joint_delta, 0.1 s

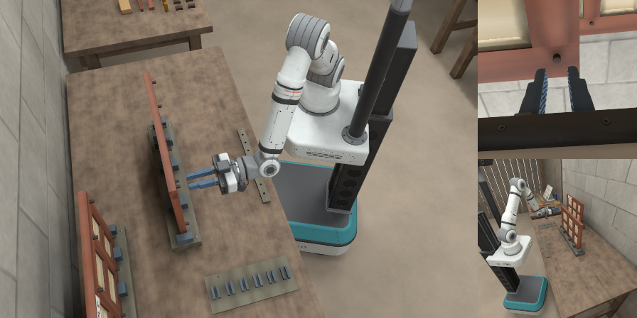R joints -70 33 120 49 -71 -20, 413 519 318, 91 42 -1, -42 91 0, 22. Torso joints 551. Base. Camera 177 1111 1334, 9 -56 -82, -99 -16 0

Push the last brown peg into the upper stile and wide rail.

R455448548556500479540
